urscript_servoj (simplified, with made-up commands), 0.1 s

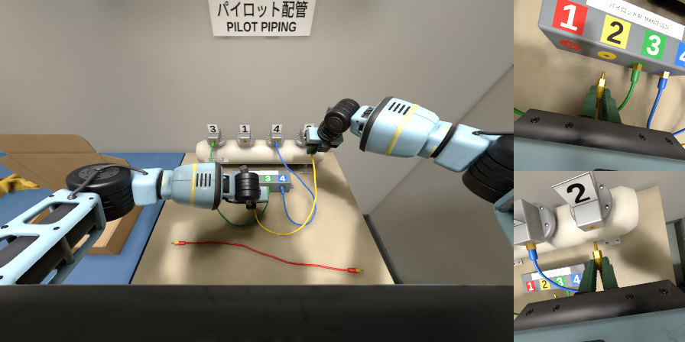R joints 101 35 -95 79 76 -63 -132, 638 -211 181, 39 10 -92, 2 -100 -10, 12. L joints 87 15 -101 91 -132 68 89, 501 12 46, 40 -7 -92, 1 -100 8, 12. Torso joints 488. Base. Head 0 47. Camera 131 0 611, 68 0 -73, 0 -100 0
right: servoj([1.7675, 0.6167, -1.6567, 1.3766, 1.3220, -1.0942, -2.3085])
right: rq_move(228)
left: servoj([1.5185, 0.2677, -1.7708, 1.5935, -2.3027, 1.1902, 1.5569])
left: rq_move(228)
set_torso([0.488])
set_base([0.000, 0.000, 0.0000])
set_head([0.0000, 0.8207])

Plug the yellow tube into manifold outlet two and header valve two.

right: servoj([1.7658, 0.5975, -1.6511, 1.3348, 1.3335, -1.0940, -2.3340])
right: rq_move(255)
left: servoj([1.5211, 0.2648, -1.7657, 1.5686, -2.2906, 1.1799, 1.5346])
left: rq_move(255)
set_base([0.000, 0.000, -0.0001])
